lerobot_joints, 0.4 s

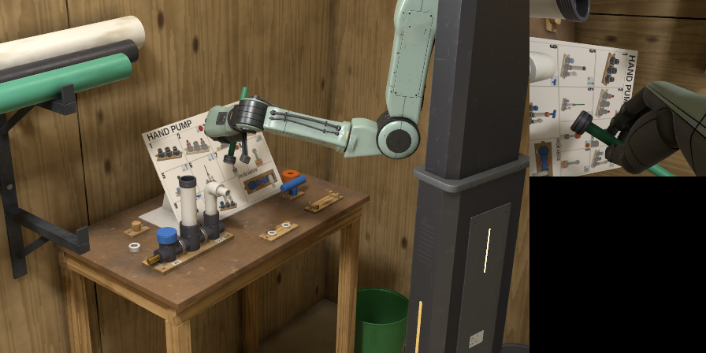R joints -50 -2 105 -60 -72 1, 523 196 1045, 48 -69 -54, 84 54 5, 10, tips 19 40 149, 31 68 151, 8 69 150, -13 51 68. Torso joints 835. Base. Camera -1163 1301 1801, 75 -53 -40, -58 -81 0
{"j1.pos": -49.8, "j2.pos": -2.1, "j3.pos": 104.8, "j4.pos": -59.7, "j5.pos": -72.4, "j6.pos": 0.6, "grip.pos": 8, "thumb_x.pos": 19.0, "thumb_y.pos": 40.0, "thumb_z.pos": 148.7, "index_x.pos": 30.9, "index_y.pos": 68.3, "index_z.pos": 150.5, "middle_x.pos": 7.5, "middle_y.pos": 69.3, "middle_z.pos": 149.6, "ring_x.pos": -13.4, "ring_y.pos": 50.7, "ring_z.pos": 67.8, "t1.pos": 835.2, "forward.pos": 0.0, "left.pos": 0.0, "turn_left.pos": 0.0}

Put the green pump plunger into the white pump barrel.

{"j1.pos": -63.2, "j2.pos": 5.2, "j3.pos": 93.9, "j4.pos": -75.1, "j5.pos": -78.9, "j6.pos": 0.1, "grip.pos": 0, "thumb_x.pos": 22.4, "thumb_y.pos": 68.9, "thumb_z.pos": 137.8, "index_x.pos": 27.8, "index_y.pos": 52.6, "index_z.pos": 144.6, "middle_x.pos": 6.9, "middle_y.pos": 56.4, "middle_z.pos": 143.6, "ring_x.pos": -13.3, "ring_y.pos": 49.9, "ring_z.pos": 68.4, "t1.pos": 835.2, "forward.pos": 0.0, "left.pos": 0.0, "turn_left.pos": 0.0}
